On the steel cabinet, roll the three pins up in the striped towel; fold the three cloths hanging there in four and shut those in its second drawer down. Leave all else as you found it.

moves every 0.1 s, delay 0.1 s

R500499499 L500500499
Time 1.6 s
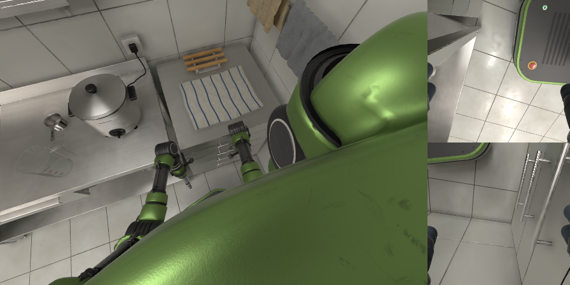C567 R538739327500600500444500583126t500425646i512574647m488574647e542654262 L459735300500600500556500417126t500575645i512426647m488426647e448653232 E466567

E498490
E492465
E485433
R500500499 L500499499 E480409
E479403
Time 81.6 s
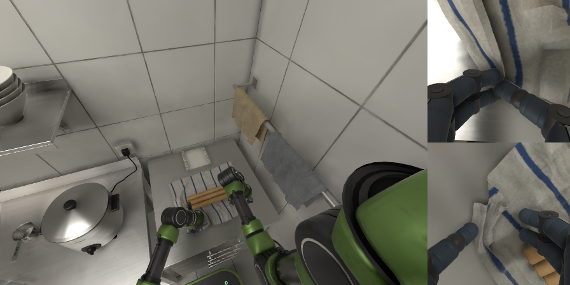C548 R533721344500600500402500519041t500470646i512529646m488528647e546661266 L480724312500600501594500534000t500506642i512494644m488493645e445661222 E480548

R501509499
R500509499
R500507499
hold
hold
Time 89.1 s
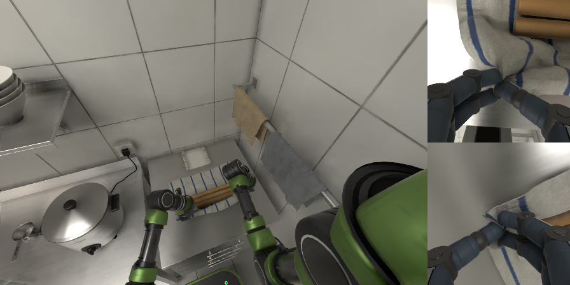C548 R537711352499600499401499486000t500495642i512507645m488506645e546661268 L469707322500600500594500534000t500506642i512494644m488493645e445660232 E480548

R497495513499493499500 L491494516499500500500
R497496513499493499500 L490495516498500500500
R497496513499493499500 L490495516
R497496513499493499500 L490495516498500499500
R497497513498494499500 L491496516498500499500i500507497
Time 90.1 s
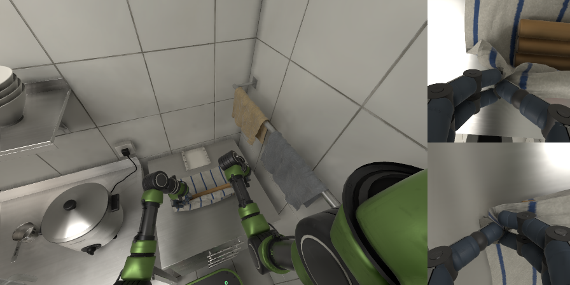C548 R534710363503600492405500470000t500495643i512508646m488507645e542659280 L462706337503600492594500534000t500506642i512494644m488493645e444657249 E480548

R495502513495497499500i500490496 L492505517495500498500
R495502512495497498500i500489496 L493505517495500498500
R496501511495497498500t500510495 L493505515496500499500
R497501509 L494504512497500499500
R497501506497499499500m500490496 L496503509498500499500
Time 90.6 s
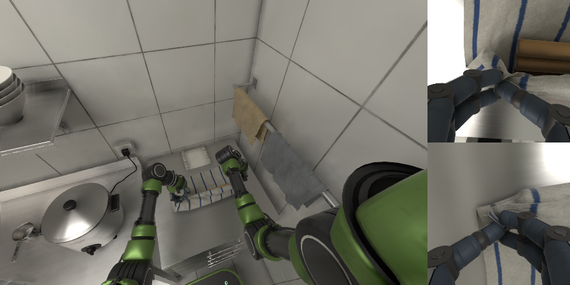C548 R533711367505599486406500467000t500496643i512507646m488507645e540656287 L459708343505599486594500534000t500506642i512494644m488493645e443653259 E480548

R498500503 L498501505
hold
hold
hold
hold
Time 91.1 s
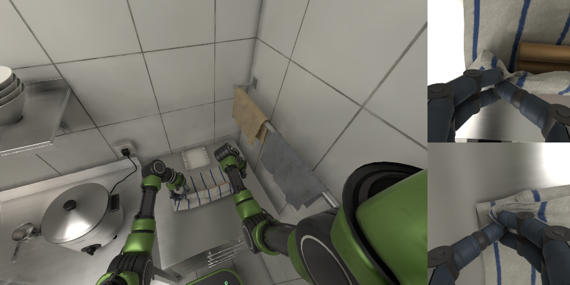C548 R532711369506598483406500466000t500496643i512507646m488507645e539656289 L459709345506599485594500534000t500506642i512494644m488493645e443652261 E480548

hold
hold
R499500501 L499500501499500500500
R498501503499500500500 L499502503
R497502506498500500500 L498504506498500499500
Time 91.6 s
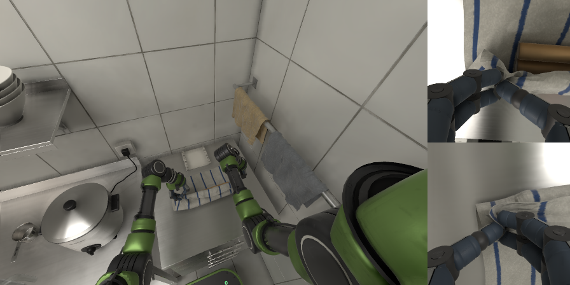C548 R532711369506598483406500466000t500496643i512507646m488507645e539655290 L459709345506599484594500534000t500506642i512494644m488493645e443652262 E480548

R496504509497500499500 L497506509497500499500
R495505512497500499500 L496508512496500499500
R495506513497500498500 L495509514496500499500
R494507513496500498500 L495509514496500498500
R494506513496500499500 L495509514496500498500
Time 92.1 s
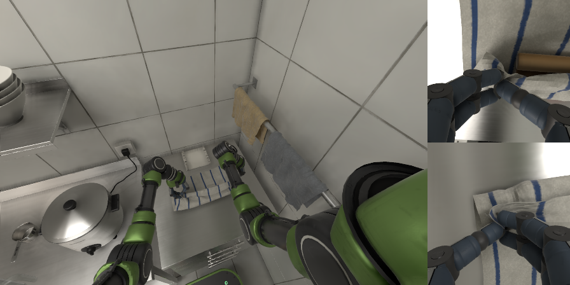C548 R531713373507598479406500466000t500496643i512507646m488507645e536652297 L457712350507598479594500534000t500506642i512494644m488493645e442648270 E480548

R494506513496500499500 L496509513
R495506513497500499500 L496509512497499499500
R495507512497500499500 L496509511497499499500
R495507512498500499500 L496509511497500499500
R495507511498500499500 L496508511498500499500
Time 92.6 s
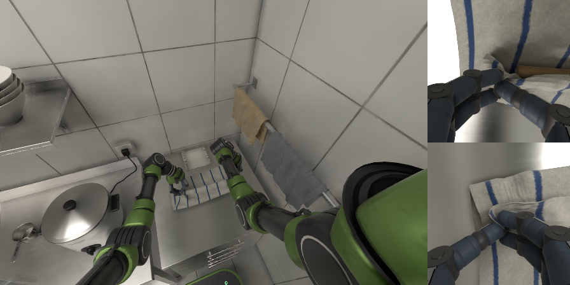C548 R528717379509596474406500466000t500496643i512507646m488507645e533647307 L456716355509596474594500534000t500506642i512494644m488493645e440640280 E480548

R495506510498499499500 L497507509498500499500
R496505507498500499500 L497506507498500499500
R497503505 L498504504
R499501502499500500500
hold
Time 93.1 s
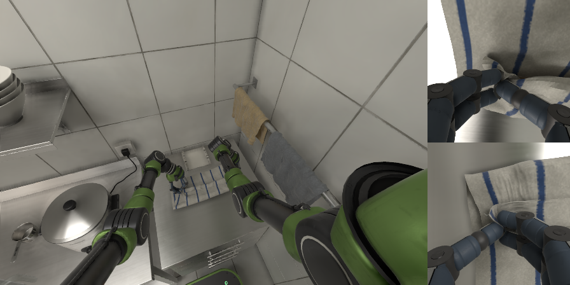C548 R527719382510595471406500466000t500496643i512507646m488507645e531642313 L455719358511595471594500534000t500506642i512494644m488493645e439633288 E480548

R500499499
hold
hold
hold
hold
hold
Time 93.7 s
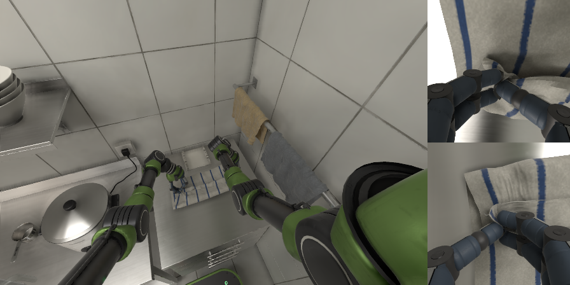C548 R527719383510595471406500466000t500496643i512507646m488507645e531642313 L454719359511595472594500534000t500506642i512494644m488493645e439633288 E480548

L499498498
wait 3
R500500500501500500500 L500500499
R499501501 L499501500501500501500
R498502503503500501500 L499502502503500501500
R498503504504500501500 L498503503504500501500
R498504505505500501500 L498504504505500501500
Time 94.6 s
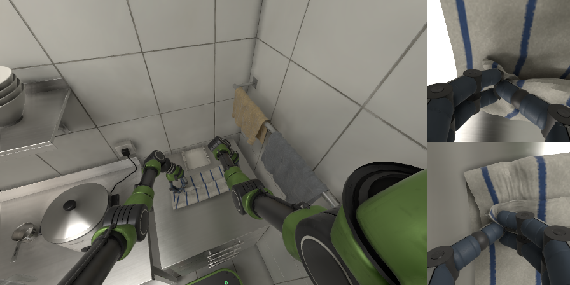C548 R526720384510596473406500466000t500496643i512507646m488507645e531642313 L454720360510596474594500534000t500506642i512494644m488493645e439633288 E480548

R497504506505500502500 L498504504505500502500
R497505506504500502500 L498504504504500502500
R497504506504500502500 L498504505504500502500
R498504505504500501500 L498503504504500501500
R499503503503500501500 L498503502503500501500
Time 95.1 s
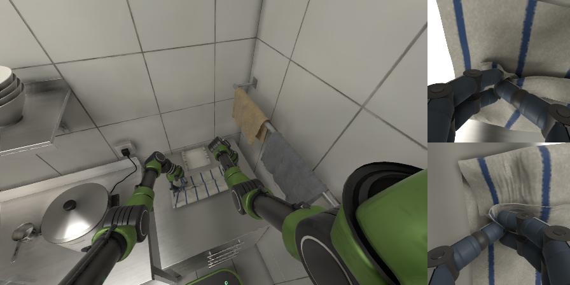C548 R525722386508597478406500466000t500496643i512507646m488507645e531642314 L453722362508597478594500534000t500506642i512494644m488493645e439633289 E480548

R499501502
L499500499
R500499499501500500500 L500499499501500500500
hold
hold
